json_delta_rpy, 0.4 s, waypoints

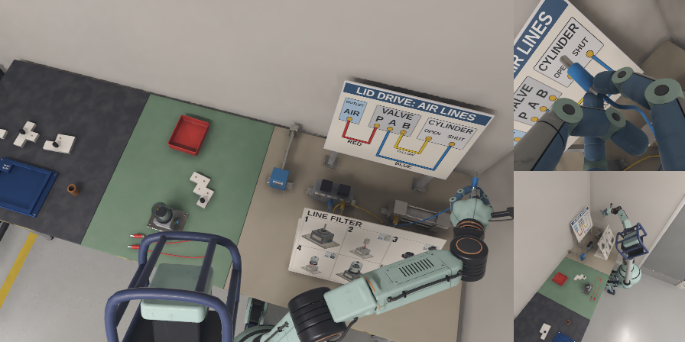R 487 -374 433, 87 -20 -45, -49 -21 -85, 16, tips 0 29 103, 9 -2 142, -10 0 143. Base. Camera -4 64 1408, 37 11 -92, 28 -96 0

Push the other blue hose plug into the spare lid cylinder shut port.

{"arm": {"position": {"x": -29.4, "y": -45.7, "z": -77.3}, "rotation": {"roll": 4.3, "pitch": 7.8, "yaw": 2.3}, "grip": 0.09, "thumb": {"thumb_x": 0.0, "thumb_y": 0.1, "thumb_z": -0.1}, "index": {"index_x": -17.0, "index_y": -1.1, "index_z": -9.9}, "middle": {"middle_x": 17.7, "middle_y": -2.3, "middle_z": -10.2}}, "base": {"forward": 0.1, "left": 0.2, "turn_left": 0.0}}
